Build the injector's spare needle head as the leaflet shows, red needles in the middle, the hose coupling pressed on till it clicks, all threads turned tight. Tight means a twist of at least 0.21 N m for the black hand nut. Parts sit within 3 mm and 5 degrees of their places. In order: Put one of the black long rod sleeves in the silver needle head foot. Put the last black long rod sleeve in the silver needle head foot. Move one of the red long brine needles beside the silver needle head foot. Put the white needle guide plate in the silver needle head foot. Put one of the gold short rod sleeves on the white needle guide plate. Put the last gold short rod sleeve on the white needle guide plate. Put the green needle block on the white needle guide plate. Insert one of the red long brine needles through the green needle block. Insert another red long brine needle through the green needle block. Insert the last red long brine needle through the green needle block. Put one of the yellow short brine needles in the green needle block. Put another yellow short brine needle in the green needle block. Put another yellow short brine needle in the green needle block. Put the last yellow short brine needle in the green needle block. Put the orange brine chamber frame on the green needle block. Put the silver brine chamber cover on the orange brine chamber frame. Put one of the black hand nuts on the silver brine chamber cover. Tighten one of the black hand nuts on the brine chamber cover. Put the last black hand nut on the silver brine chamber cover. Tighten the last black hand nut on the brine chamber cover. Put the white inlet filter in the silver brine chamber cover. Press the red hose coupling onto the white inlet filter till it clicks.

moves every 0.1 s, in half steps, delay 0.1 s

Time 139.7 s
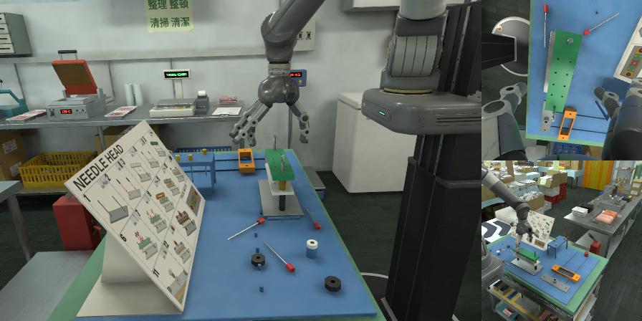C520 R525561462499600499402499479126t500423676i530623658m500572678r470624657e593425436

R493494486502434499500t500507500m500488500e499492517
R493500486500432500500t500508499m500488500
R493500486501432502500t500508499m500488500
R493500486501434502500t500509500m500488497
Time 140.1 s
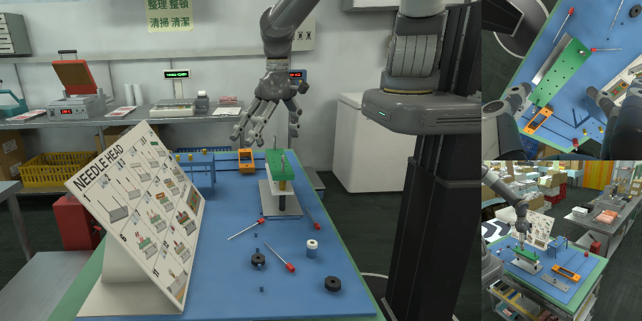C520 R523559459499600499424499435103t500431676i530623658m500557678r470624657e593423441

R493500483501434502500t500509500m500488492
R493500483500432500500t500510500m500487485
R494500484498432501500t500510500m500488486
R493500486499432503500t500510500m500489491
